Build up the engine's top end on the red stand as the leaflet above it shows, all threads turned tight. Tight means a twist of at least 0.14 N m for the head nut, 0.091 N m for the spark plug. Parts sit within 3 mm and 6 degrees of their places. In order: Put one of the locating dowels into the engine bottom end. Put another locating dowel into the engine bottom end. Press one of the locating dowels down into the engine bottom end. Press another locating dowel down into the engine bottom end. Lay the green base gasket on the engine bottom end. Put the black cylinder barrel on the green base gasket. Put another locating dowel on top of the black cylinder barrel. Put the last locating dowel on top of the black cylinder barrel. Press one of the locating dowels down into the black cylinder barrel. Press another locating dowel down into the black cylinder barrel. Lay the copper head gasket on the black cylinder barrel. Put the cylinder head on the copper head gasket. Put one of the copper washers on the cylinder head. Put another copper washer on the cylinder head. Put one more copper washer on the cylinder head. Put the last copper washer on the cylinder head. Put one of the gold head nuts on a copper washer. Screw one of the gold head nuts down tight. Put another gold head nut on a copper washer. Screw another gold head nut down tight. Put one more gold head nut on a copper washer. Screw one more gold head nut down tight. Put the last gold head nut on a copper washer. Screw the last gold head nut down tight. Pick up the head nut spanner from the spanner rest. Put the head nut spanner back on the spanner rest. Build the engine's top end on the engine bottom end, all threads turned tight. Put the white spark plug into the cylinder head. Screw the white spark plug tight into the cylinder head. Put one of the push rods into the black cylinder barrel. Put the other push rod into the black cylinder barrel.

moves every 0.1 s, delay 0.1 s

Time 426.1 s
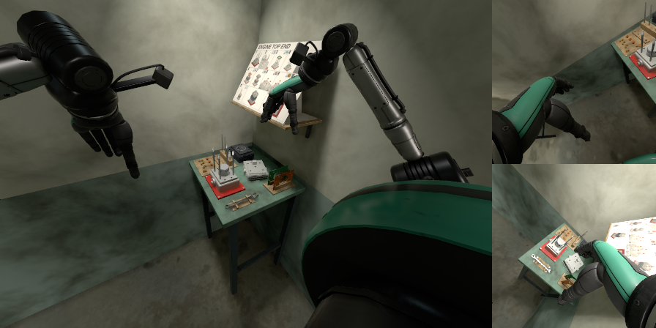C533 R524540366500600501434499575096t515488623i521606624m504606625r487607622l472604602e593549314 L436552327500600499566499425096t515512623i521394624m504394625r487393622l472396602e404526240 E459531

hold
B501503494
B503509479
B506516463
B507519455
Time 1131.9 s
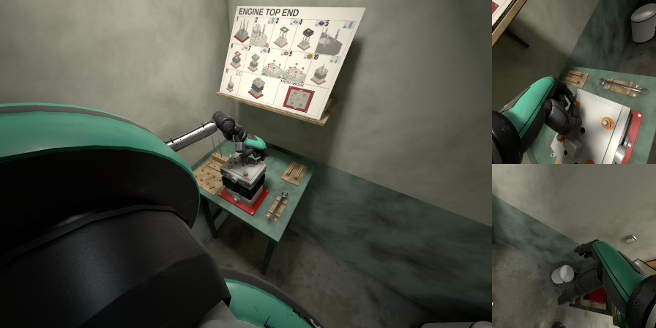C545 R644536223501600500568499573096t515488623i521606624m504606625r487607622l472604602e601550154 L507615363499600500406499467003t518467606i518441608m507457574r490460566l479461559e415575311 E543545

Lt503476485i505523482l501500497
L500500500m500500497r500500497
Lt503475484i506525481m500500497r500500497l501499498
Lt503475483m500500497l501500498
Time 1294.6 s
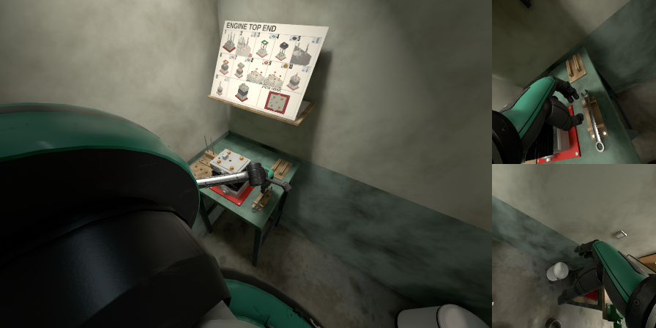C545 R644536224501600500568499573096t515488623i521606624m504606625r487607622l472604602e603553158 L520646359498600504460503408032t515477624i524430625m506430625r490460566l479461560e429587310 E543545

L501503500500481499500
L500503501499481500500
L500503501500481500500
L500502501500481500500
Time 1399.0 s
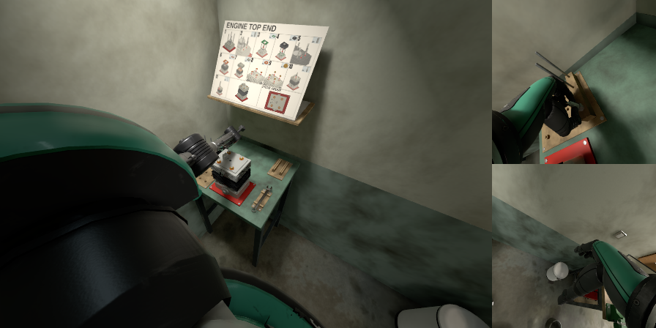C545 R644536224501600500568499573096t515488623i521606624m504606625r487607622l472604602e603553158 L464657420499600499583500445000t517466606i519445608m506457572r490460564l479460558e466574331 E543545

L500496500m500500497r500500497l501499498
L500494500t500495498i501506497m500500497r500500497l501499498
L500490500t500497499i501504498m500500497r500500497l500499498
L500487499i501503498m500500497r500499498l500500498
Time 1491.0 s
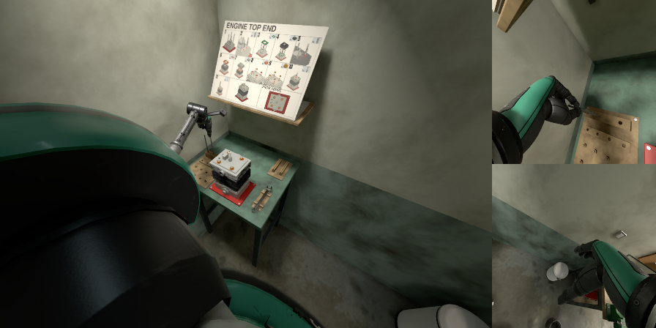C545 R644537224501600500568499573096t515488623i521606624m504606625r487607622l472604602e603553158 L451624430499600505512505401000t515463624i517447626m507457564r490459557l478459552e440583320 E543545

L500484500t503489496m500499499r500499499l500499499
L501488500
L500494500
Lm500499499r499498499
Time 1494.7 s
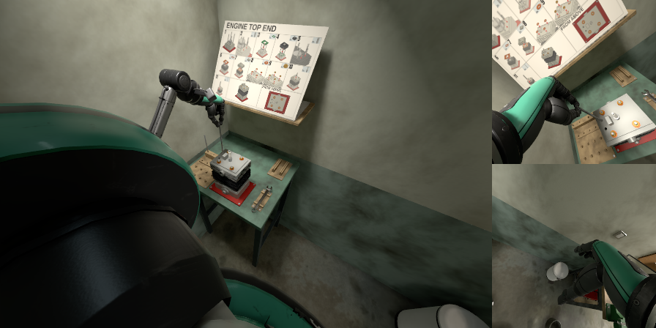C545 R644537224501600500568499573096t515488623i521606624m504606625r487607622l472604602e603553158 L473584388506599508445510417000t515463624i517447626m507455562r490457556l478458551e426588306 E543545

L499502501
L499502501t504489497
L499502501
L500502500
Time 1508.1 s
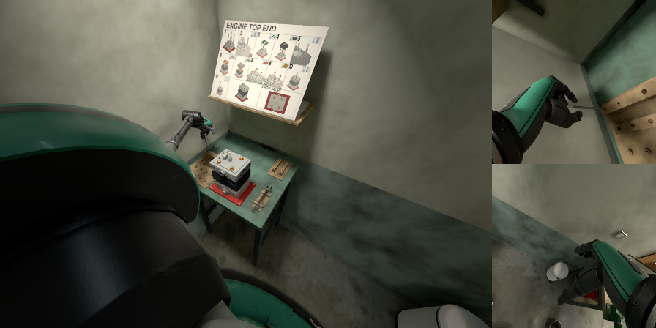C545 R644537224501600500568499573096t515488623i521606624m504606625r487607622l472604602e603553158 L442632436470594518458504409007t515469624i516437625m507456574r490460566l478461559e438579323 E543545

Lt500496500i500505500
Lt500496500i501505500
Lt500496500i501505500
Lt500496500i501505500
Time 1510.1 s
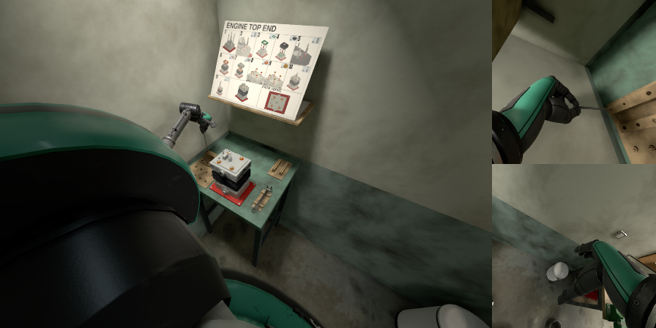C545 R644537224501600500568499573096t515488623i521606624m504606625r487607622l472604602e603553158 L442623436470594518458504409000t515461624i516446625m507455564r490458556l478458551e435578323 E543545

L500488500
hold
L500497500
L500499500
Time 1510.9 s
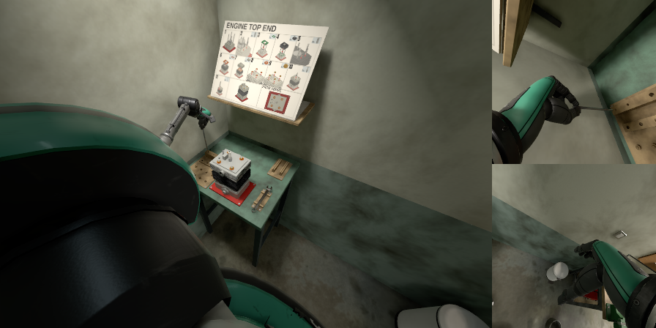C545 R644537224501600500568499573096t515488623i521606624m504606625r487607622l472604602e603553158 L442618436470594518458504409000t515461624i516446625m507455563r490457556l478458551e434577323 E543545

Le496498500
Le487491501
Le481484502
Le479479503
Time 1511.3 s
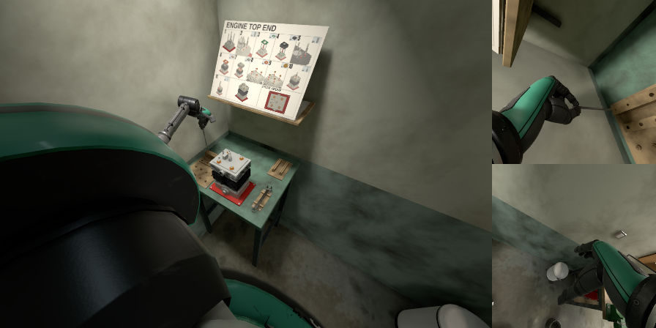C545 R644536224501600500568499573096t515488623i521606624m504606625r487607622l472604602e603553158 L442618436470594518458504409000t515461624i516446625m507455563r490457556l478458551e432575323 E543545

L500499500e482477504
Le484477504
Le487477504
L500499500e490477506
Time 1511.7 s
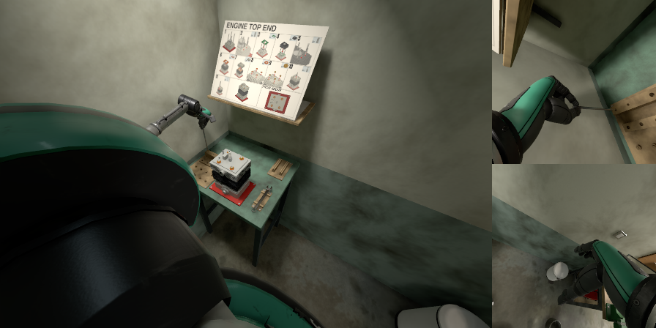C545 R644536224501600500568499573096t515488623i521606624m504606625r487607622l472604602e603553158 L443618436470594518458504409000t515461624i516446625m507455563r490457556l478458551e425566325 E543545

Le492477505
Le494479504
Le496483504
hold
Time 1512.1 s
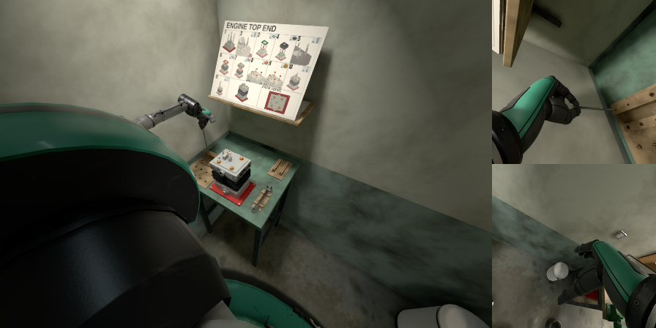C545 R644537224501600500568499573096t515488623i521606624m504606625r487607622l472604602e603553158 L443618436470594518458504409000t515461624i516446625m507455563r490457556l478458551e421558327 E543545

hold
L500500500
hold
hold
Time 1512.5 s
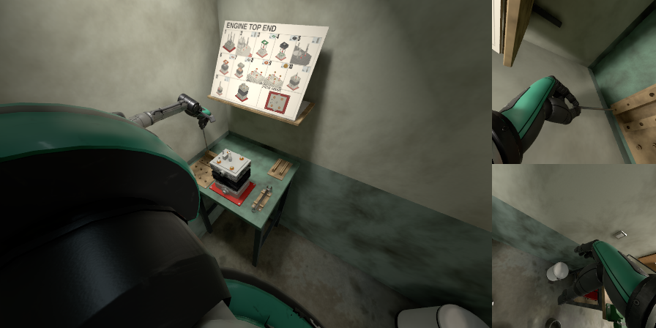C545 R644536224501600500568499573096t515488623i521606624m504606625r487607622l472604602e603553158 L442618436470594518458504409000t515461624i516446625m507455563r490457556l478458551e421555327 E543545

L502497498503502501500
L505494496505505502500
L509489494509508503500
L512486492511511503500
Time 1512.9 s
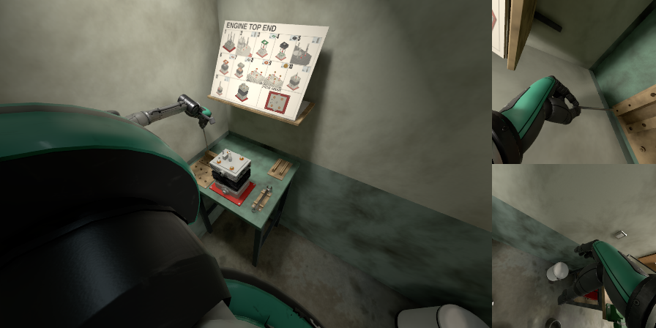C545 R644536224501600500568499573096t515488623i521606624m504606625r487607622l472604602e603553158 L444617435469592524454508412000t515461624i516446625m507455563r490457556l478458551e419553326 E543545

L514486490511513503500
L514486490510514504500
L513487490510515504500
L513488489509516504500
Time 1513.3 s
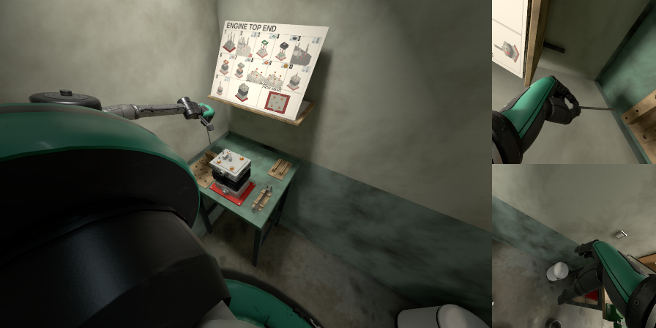C545 R644536224501600500568499573096t515488623i521606624m504606625r487607622l472604602e603553158 L449611432471585544438518424000t515461624i516446625m507455563r490457556l478458551e413543324 E543545

L512491488507516503500
L510492488506516503500
L508493487505516503500
L506494487503516503500
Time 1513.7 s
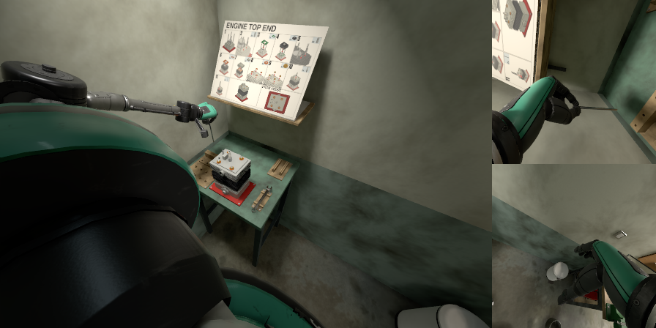C545 R644537224501600500568499573096t515488623i521606624m504606625r487607622l472604602e603553158 L454607428478578558421522442000t515461624i516446625m507455563r490457556l478458551e411532323 E543545

L504496489502515503500
L502498491500513504500
L503499491500513504500
L502501489499514504500
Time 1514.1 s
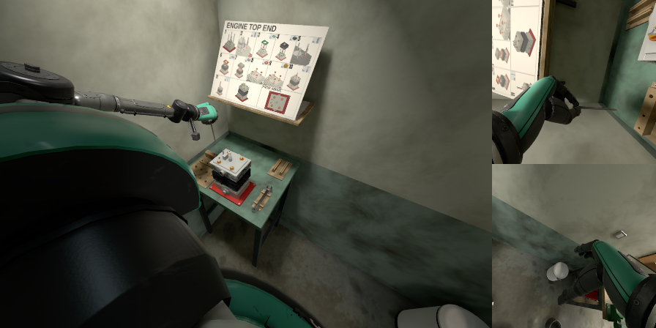C545 R644536224501600500568499573096t515488623i521606624m504606625r487607622l472604602e603553158 L457605424487576563411519459000t515461624i516446625m507455563r490457556l478458551e408531320 E543545

L503500488498516504500e493506494
L501501487496518504500
L500501487496518505500
L500500488496517505500
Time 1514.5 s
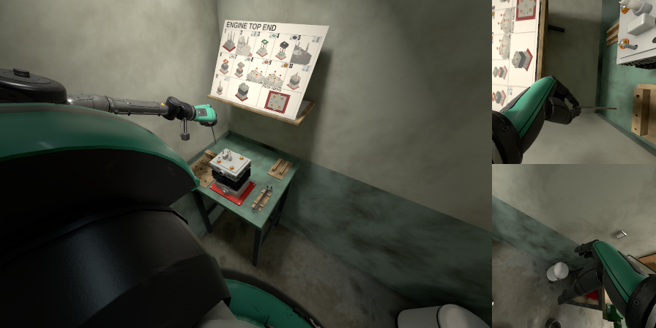C545 R644536224501600500568499573096t515488623i521606624m504606625r487607622l472604602e603553158 L458605419498578563403512481000t515461624i516446625m507455563r490457556l478458551e405532318 E543545

L501500489496517505500
L502499491496517504500
L502498492496517504500
L501497492496517505500
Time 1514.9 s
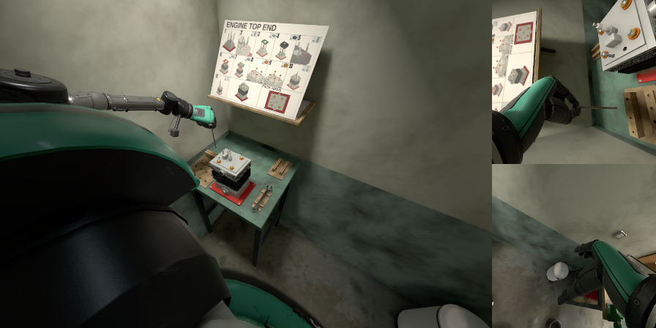C545 R644536224501600500568499573096t515488623i521606624m504606625r487607622l472604602e603552158 L459605414507581558400505505000t515461624i516446625m507455563r490457556l478458551e406532318 E543545

L501497491496517505500
L501496492496518505500
L502495492496518505500
L502495493495518505500
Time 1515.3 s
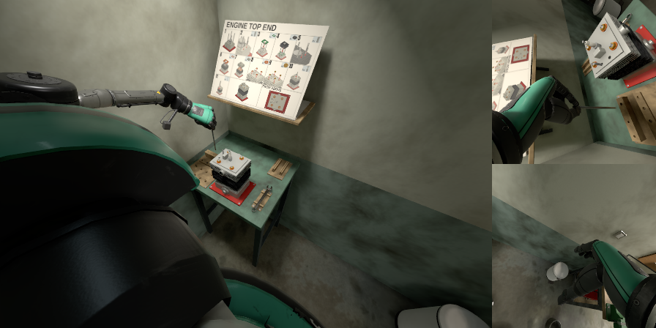C545 R644536224501600500568499573096t515488623i521606624m504606625r487607622l472604602e603552158 L459604411515585551404499530000t515461624i516446625m507455563r490457556l478458551e408534321 E543545

L502495494495517505500
L502494494496517505500
L501494495497515505500
L500496497498509503500
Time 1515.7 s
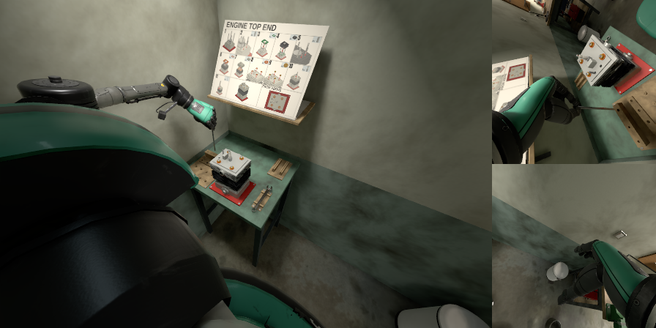C545 R644536224501600500568499573096t515488623i521606624m504606625r487607622l472604602e603552158 L460602408520589541415495552000t515461624i516446625m507455563r490457556l478458551e413537325 E543545

hold
L500499500499501500500
hold
L501500500500500500500
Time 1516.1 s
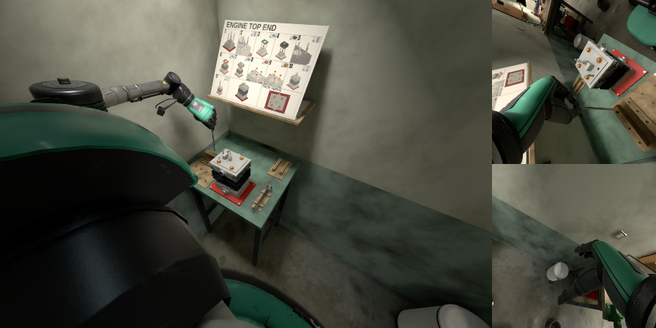C545 R644536224501600500568499573096t515488623i521606624m504606625r487607622l472604602e603553158 L460601407521590538418495557000t515461624i516446625m507455563r490457556l478458551e415538327 E543545

hold
hold
L500496498499507502500
L501494496497514504500
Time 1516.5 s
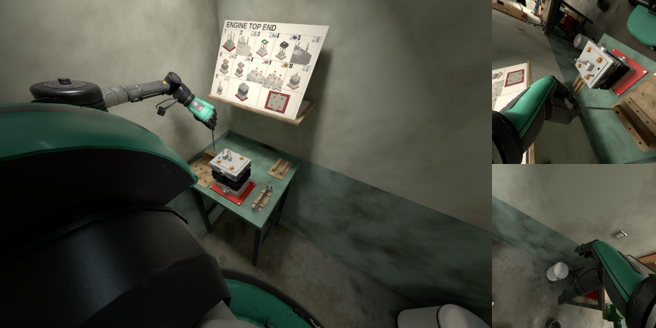C545 R644536224501600500568499573096t515488623i521606624m504606625r487607622l472604602e603552158 L460601407521590538418495557000t515461624i516446625m507455563r490457556l478458551e415539327 E543545

L502492495496518505500
L503492495496518505500e522501514
L503491495496518504500
L503490495496517504500
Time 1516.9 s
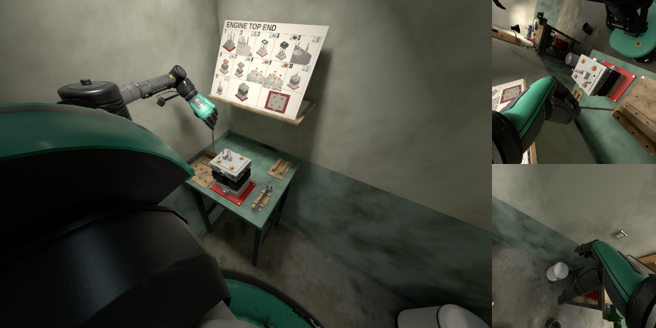C545 R644536224501600500568499573096t515488623i521606624m504606625r487607622l472604602e603553158 L461599405523593528435493576000t515461624i516446625m507455563r490457556l478458551e422541331 E543545

L503491493496517504500
L503490492497518503500
L503490491497519502500
L504489490497519502500
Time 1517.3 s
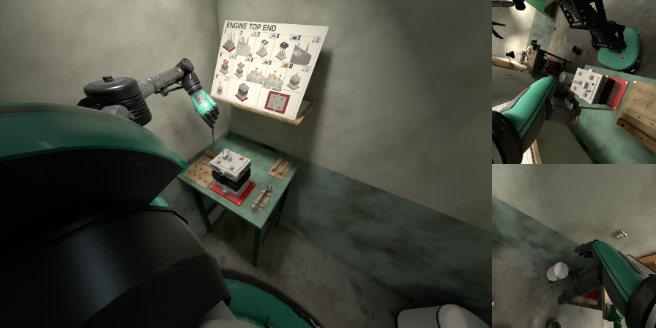C545 R644536224501600500568499573096t515488623i521606624m504606625r487607622l472604602e603553158 L463595402525595517457495590000t515461624i516446625m507455563r490457556l478458551e431540336 E543545

L504488489497518501500
L504488488497517500500
L505488488497517500500e507488503
L505488488497516500500e505480503
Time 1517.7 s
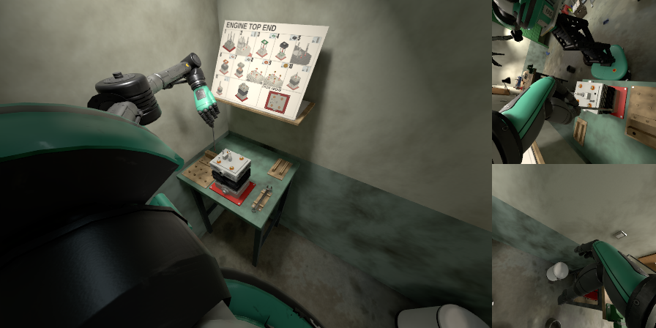C545 R644536224501600500568499573096t515488623i521606624m504606625r487607622l472604602e603553158 L464590397528596507481499598000t515461624i516446625m507455563r490457556l478458551e436539338 E543545

Re500499500 L505487487497515499500e504475501
L505487485497515498500e502474499
L505486482496516497500e502473499
L505484480496517497500e501471496
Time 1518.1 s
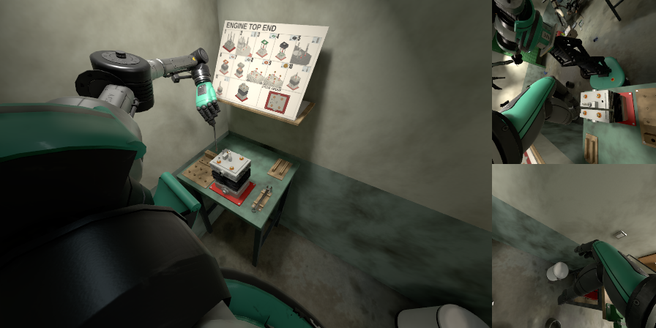C545 R644536224501600500568499573096t515488623i521606624m504606625r487607622l472604602e603553158 L467585391530595497503502600000t515461624i516446625m507455563r490457556l478458551e438530339 E543545

L504487481496516497500e502476497
L503496485497512497500e500486497
L501505490498508498500e498498499
L500510495
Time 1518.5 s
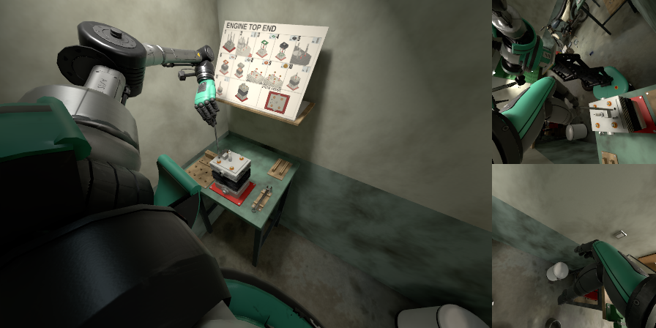C545 R644536224501600500568499573096t515488623i521606624m504606625r487607622l472604602e603553158 L469581383533593486523506597000t515461624i516446625m507455563r490457556l478458551e438521338 E543545

L499509499
L500505500
hold
hold
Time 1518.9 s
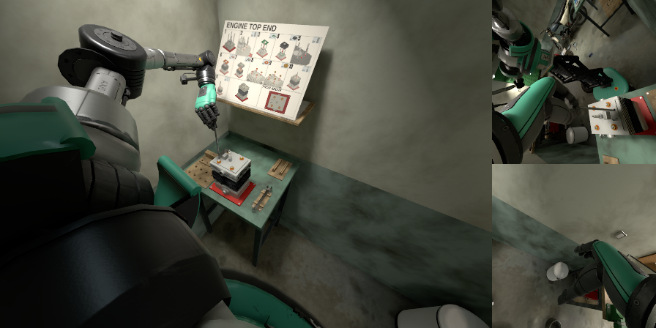C545 R644536224501600500568499573096t515488623i521606624m504606625r487607622l472604602e603553158 L469584382533593485525507597000t515461624i516446625m507455563r490457556l478458551e438522337 E543545

hold
hold
hold
hold
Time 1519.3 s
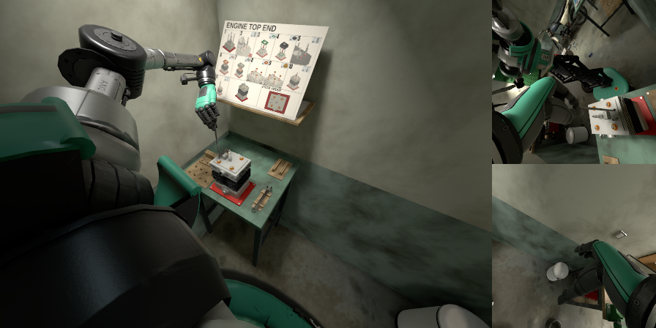C545 R644536224501600500568499573096t515488623i521606624m504606625r487607622l472604602e603553158 L469584383533593485525507597000t515461624i516446625m507455563r490457556l478458551e437522338 E543545

hold
L500500500e498504500
L500501500e498505500
L499502499e496505499
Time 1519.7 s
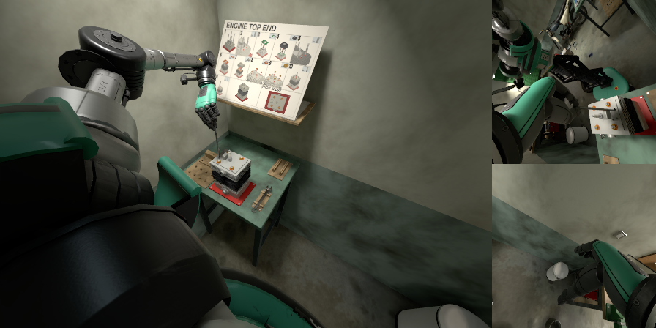C545 R644536224501600500568499573096t515488623i521606624m504606625r487607622l472604602e603553158 L469584383533593485525506597000t515461624i516446625m507455563r490457556l478458551e437522338 E543545

L499502499e497504500
L499502499e498503500
L500502499t500490497e499503501
L500502499e497504499
